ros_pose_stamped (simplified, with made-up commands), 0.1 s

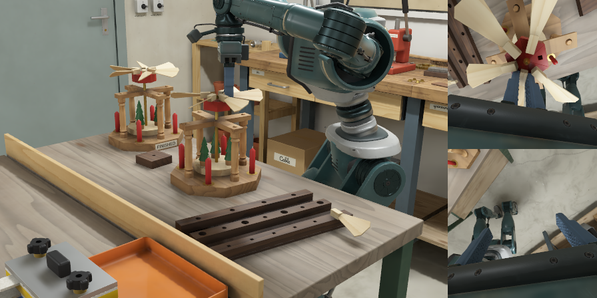R 304 -325 360, 0 0 -100, 0 -100 0, 110. L 384 260 223, 2 9 -100, -10 -99 -9, 12. Base. Camera 607 1489 500, -16 -93 -32, -99 17 1
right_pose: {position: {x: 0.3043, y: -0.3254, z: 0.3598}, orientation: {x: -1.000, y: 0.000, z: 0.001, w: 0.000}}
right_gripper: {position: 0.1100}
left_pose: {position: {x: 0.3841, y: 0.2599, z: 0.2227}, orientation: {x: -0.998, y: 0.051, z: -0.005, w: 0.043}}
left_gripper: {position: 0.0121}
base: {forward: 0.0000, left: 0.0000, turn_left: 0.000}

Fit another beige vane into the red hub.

right_pose: {position: {x: 0.3041, y: -0.3254, z: 0.3599}, orientation: {x: -1.000, y: 0.000, z: 0.001, w: 0.000}}
left_pose: {position: {x: 0.3846, y: 0.2599, z: 0.2219}, orientation: {x: -0.998, y: 0.050, z: -0.006, w: 0.043}}
left_gripper: {position: 0.0000}
base: {forward: 0.0001, left: -0.0002, turn_left: 0.000}
